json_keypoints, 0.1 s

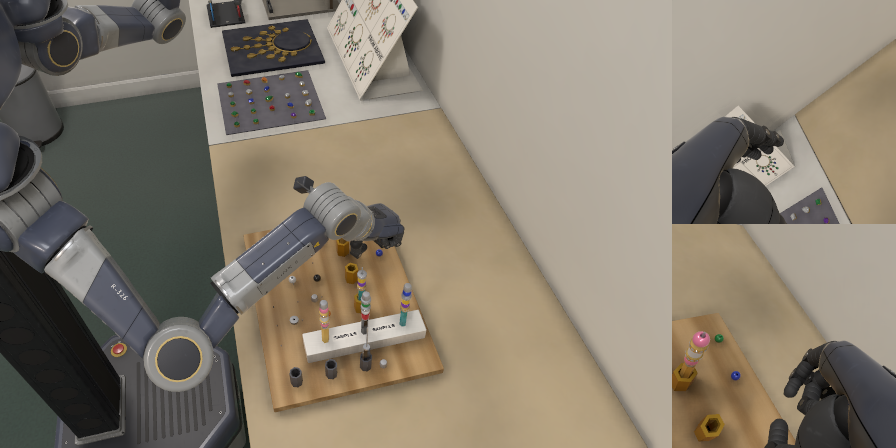R 603 -162 149, 0 4 -100, 86 50 3, 12, tips 18 28 107, 18 66 108, 6 43 74, -10 40 66, -21 39 59. L 505 338 417, 0 0 -100, -100 0 0, 96, tips 15 12 123, 21 -106 124, 4 -106 125, -13 -107 122, -28 -104 102. Base. Camera 390 -814 974, 15 65 -74, 97 -23 -1
{"right": {"points": [602.5, -167.0, 268.5, 589.2, -169.9, 148.2, 616.9, -153.8, 149.0], "thumb": [17.9, 27.6, 106.8], "index": [17.8, 65.8, 107.8], "middle": [6.4, 43.5, 73.9], "ring": [-9.7, 40.4, 65.7], "little": [-21.4, 39.3, 59.4]}, "left": {"points": [505.1, 337.9, 536.9, 446.9, 338.0, 417.0, 562.9, 338.0, 416.8], "thumb": [15.1, 12.0, 123.1], "index": [21.1, -105.7, 124.2], "middle": [4.0, -106.2, 125.3], "ring": [-12.5, -106.9, 121.5], "little": [-28.1, -104.4, 102.2]}, "base": [0.0, 0.0, 0.000]}

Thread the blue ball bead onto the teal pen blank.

{"right": {"points": [628.4, -124.8, 236.9, 615.4, -127.8, 116.6, 643.6, -111.4, 117.5], "thumb": [17.9, 27.4, 106.4], "index": [18.0, 65.2, 107.9], "middle": [6.4, 43.7, 73.7], "ring": [-9.7, 40.2, 65.5], "little": [-21.1, 39.4, 59.1]}, "left": {"points": [505.5, 338.6, 536.6, 447.2, 338.6, 416.8, 563.2, 338.6, 416.5]}, "base": [0.1, 0.1, 0.000]}
